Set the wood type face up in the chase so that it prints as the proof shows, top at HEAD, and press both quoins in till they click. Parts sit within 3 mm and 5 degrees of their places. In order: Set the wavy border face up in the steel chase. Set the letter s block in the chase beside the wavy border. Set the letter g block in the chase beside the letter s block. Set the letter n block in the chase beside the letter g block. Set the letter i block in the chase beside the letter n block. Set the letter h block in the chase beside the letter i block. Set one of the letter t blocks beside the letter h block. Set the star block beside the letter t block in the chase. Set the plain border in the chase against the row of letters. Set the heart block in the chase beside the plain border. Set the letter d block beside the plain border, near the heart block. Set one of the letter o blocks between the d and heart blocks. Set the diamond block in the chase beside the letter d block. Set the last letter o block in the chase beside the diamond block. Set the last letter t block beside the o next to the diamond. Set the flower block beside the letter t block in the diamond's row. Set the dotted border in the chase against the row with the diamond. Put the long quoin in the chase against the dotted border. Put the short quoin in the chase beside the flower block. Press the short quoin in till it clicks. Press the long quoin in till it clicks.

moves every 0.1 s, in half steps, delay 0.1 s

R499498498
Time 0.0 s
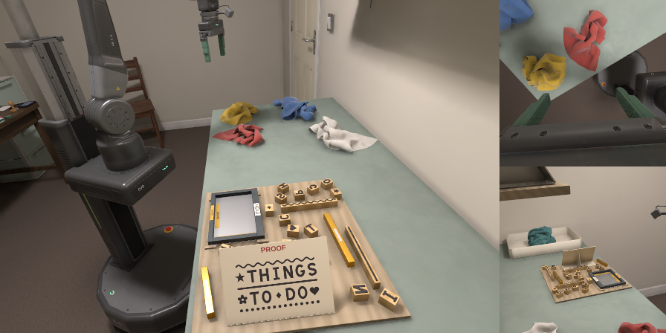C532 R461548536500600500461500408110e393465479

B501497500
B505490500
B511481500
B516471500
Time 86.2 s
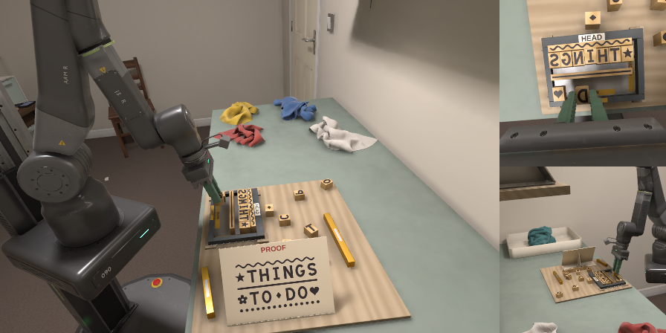C532 R468614397526597502507500400022e426471389

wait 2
R504504500e517502476
R502510500e526506461
R498514498e524508461
R498512498e519508470
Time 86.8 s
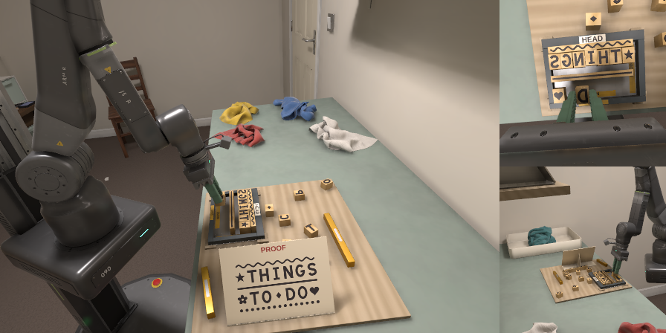C532 R469614397526596501507500400022e430471386

R498514500e519508476
R498520500e524512479
R498520498e523512487
R498512498500500502500e516508496
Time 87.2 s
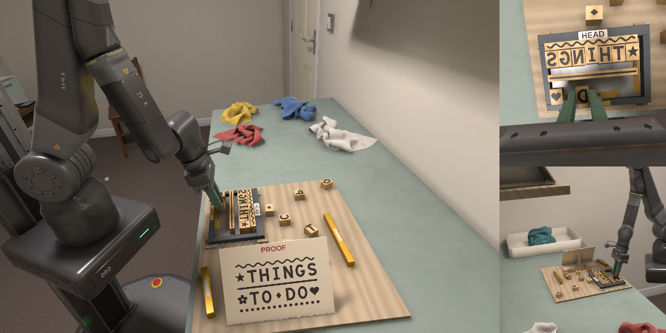C532 R469619397526597501507500400022e435474380

R496504500500500500505
R496500500500500500500
hold
hold
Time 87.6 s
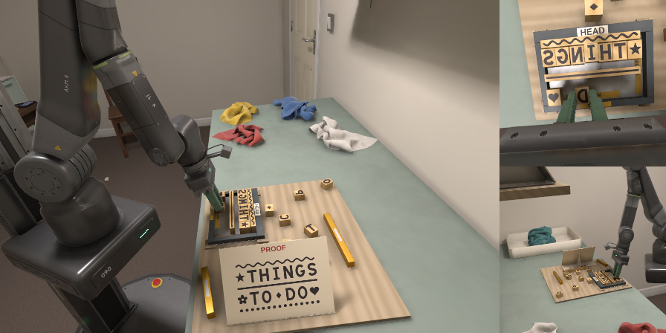C532 R468620397526597501507499400022e437475380

hold
hold
R500500500
hold
hold
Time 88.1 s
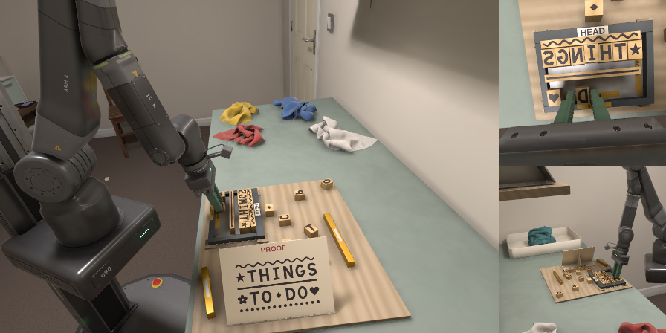C532 R468621397525597501507499400027e437475380

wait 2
R500484498499500494500
R500470498498500486500
R504468496496500484500
R509474487493502489512
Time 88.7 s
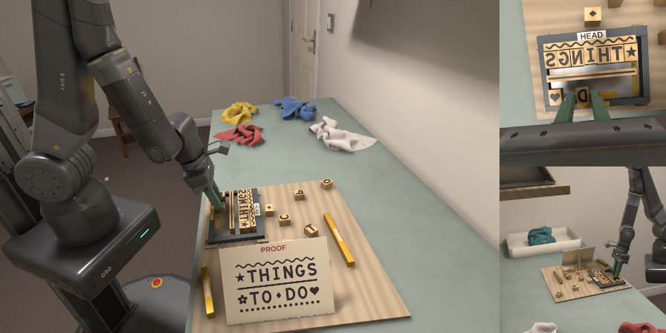C532 R468617396530595500507498400027e433473380

R517480472489504495500
R525486457486504498500
R534492446484502502500
R537496437485502506500
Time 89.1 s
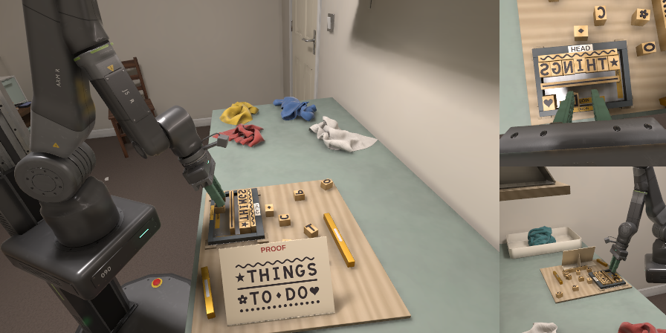C532 R471613392535594494505492400028e429471382

R541498433485502508500
R542498431487502510500
R541500435491500511500
R537500439493500511500
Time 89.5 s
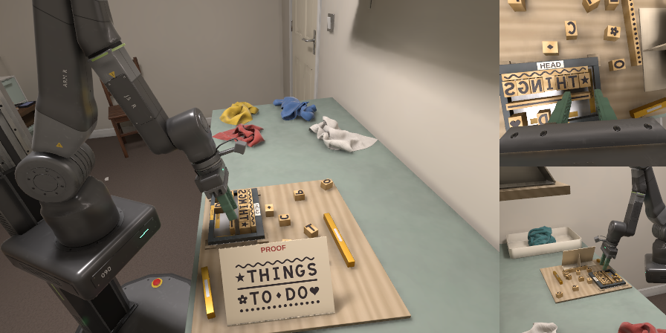C532 R481612376529594483505481402039e432473385

R538498443497498512500
R536500446502498514500
R532506448508498519500
R527512455515496524500
